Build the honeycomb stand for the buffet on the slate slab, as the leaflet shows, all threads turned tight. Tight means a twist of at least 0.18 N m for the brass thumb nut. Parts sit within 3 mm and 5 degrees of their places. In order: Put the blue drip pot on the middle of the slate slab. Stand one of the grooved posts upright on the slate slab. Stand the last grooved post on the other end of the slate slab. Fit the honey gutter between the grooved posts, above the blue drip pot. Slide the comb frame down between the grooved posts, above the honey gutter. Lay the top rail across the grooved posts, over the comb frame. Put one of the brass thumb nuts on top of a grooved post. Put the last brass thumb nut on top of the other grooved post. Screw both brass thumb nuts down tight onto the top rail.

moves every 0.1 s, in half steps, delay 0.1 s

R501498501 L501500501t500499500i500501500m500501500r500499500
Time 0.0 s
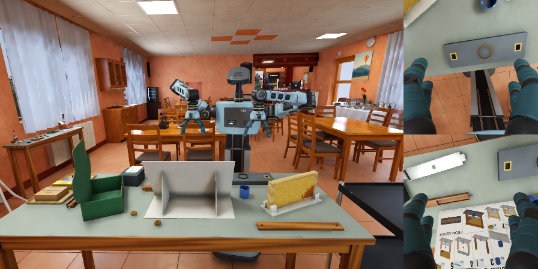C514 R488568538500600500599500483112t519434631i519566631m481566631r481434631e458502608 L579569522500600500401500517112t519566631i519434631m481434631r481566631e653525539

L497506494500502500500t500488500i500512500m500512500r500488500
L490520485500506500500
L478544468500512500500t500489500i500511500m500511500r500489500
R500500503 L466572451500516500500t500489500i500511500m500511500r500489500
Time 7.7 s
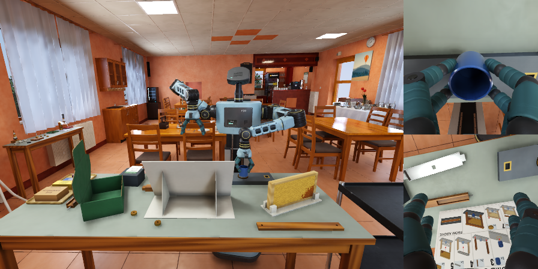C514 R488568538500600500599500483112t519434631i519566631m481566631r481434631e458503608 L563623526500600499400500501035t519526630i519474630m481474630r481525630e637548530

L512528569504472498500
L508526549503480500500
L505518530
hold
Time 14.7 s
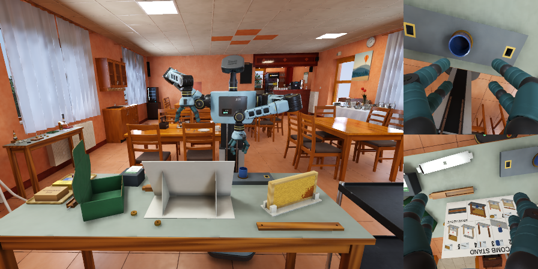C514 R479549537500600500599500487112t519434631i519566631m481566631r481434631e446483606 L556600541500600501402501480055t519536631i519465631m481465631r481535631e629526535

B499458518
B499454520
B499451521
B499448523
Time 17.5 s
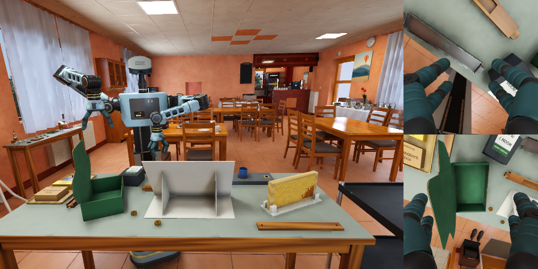C514 R367549496500600500593500537112t519434631i519566631m481566631r481434631e305483540 L432600537500600501425501434055t519536631i519465631m481465631r481535631e500526568

B499479509
B500484507
B500488506
B500493503
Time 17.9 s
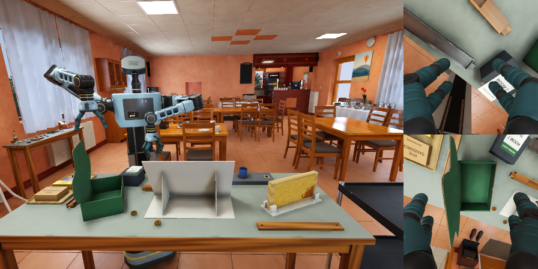C514 R361549492500600500592500540112t519434631i519566631m481566631r481434631e297483534 L425600535500600501427501432055t519536631i519465631m481465631r481535631e491526568

hold
hold
hold
hold
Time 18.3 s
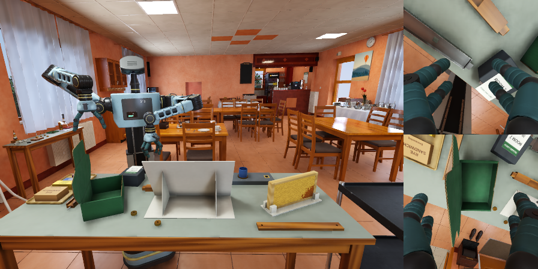C514 R360549491500600500592500540112t519434631i519566631m481566631r481434631e297483533 L424600535500600501427501432055t519536631i519465631m481465631r481535631e490526568

hold
L514502494501492501500
L534506485504484504500
L562518473507470510500
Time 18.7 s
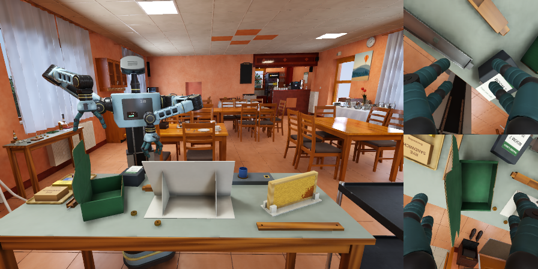C514 R360549491500600500592500540112t519434631i519566631m481566631r481434631e297483533 L425601534500600501428501430055t519536631i519465631m481465631r481535631e491527569

L584530461509460514500
L603544452510450518500
L615554446512444519500
L623560443510440521500
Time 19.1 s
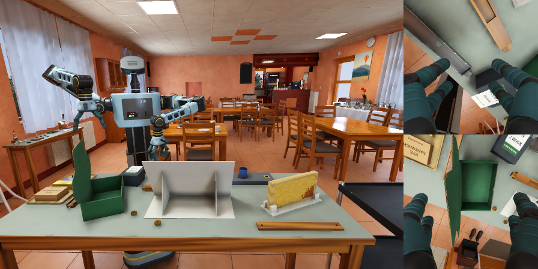C514 R360549492500600500592500540112t519434631i519566631m481566631r481434631e297483533 L436605529492600506443500418055t519536631i519465631m481465631r481535631e496530574

L624564441509440522500
L623566443506440522500
L616566447503442523500
L596564456500452517500
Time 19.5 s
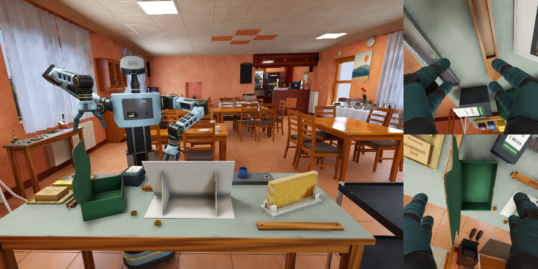C514 R360549492500600500592500540112t519434631i519566631m481566631r481434631e297483533 L456615519477597507473501404055t519536631i519465631m481465631r481535631e500537581

L577562465499462513500
L552554477499474507500
L534542485499482504500
L517524491
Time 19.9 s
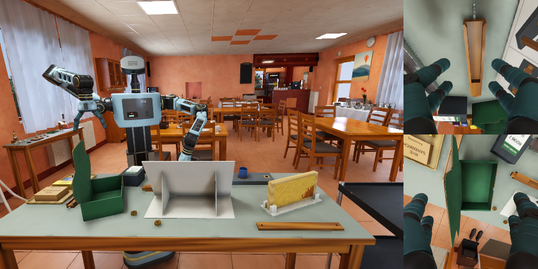C514 R361549492500600500592500540112t519434631i519566631m481566631r481434631e297483533 L470625512467594502497501400055t519536631i519465631m481465631r481535631e499544581

hold
hold
hold
hold
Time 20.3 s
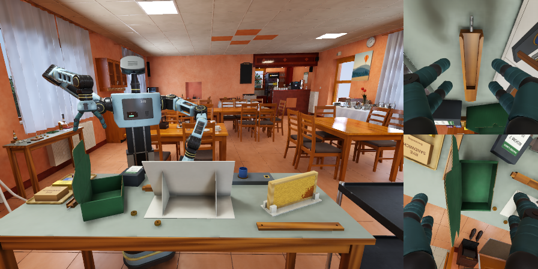C514 R360549492500600500592500540112t519434631i519566631m481566631r481434631e297483533 L472628511466594500501500400055t519536631i519465631m481465631r481535631e498546581

hold
hold
L497498500
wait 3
L500518503499500501500
L500540503
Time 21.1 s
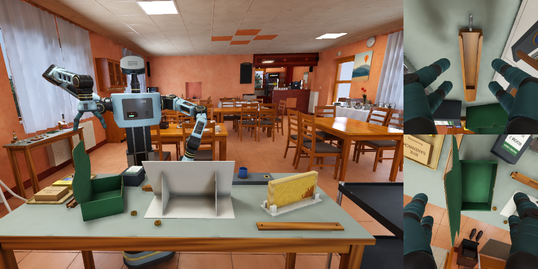C514 R360549492500600500592500540112t519434631i519566631m481566631r481434631e297483533 L472628510466594500501500400055t519536631i519465631m481465631r481535631e498546581

L500558503
L500564503
L499562504500498500500
L497552503
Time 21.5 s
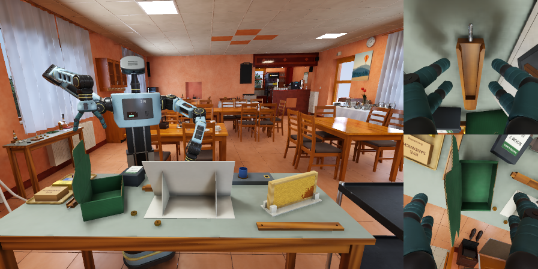C514 R360549492500600500592500540112t519434631i519566631m481566631r481434631e297483533 L472638510465594499501500400055t519536631i519465631m481465631r481535631e496550579

L500534503
L499516501500500500500
hold
Lt500494500i500506500m500506500r500494500
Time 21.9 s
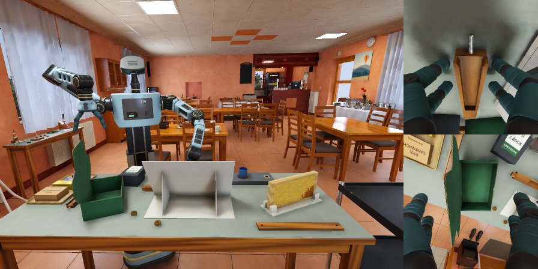C514 R360549492500600500592500540112t519434631i519566631m481566631r481434631e297483533 L472643510465594500502500400055t519535631i519465631m481465631r481535631e493554578

Lt500488500i500512500m500512500r500488500
Lt500488500i500512500m500512500
hold
Lt500494498i500509498m500509498r500491498
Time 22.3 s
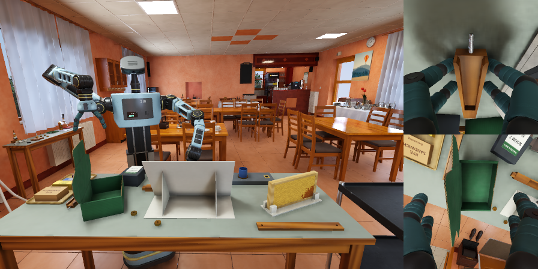C514 R360549492500600500592500540112t519434631i519566631m481566631r481434631e297483533 L472643510465594499501500400036t518526631i519474631m481474631r481526631e493554578

Lt500485495i500522492m500522492r500478492
Lt500476490i500535484m500535484r500465484
Lt500482494i500527489m500527489r500473489
Lt500485495i500525491m500525491r500476491
Li500525490m500525490r500476491
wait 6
L500496503
L500484503
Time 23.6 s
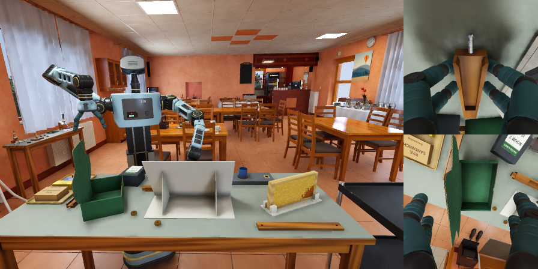C514 R360549492500600500592500540112t519434631i519566631m481566631r481434631e297483533 L472643510465594500501500400032t518524630i519476630m481476630r481524630e493554578

L500468503
L500450503
L500440503
L499442504t500484494i500527489m500527489r500474489e517466505
